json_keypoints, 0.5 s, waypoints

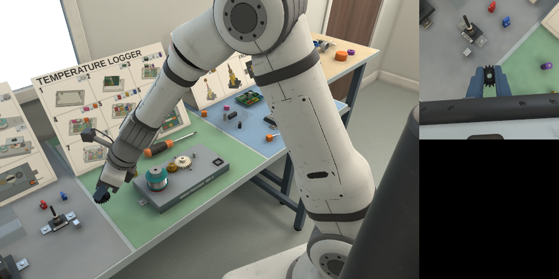R 449 396 76, 20 53 -82, 94 -35 0, 17. Camera -158 328 644, 75 -28 -60, -36 -93 -1
{"arm": {"points": [424.7, 332.0, 175.1, 431.4, 401.9, 76.0, 465.7, 389.2, 76.2]}}

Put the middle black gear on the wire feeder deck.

{"arm": {"points": [446.5, 221.9, 214.8, 480.3, 281.1, 115.5, 496.1, 268.9, 115.6]}}
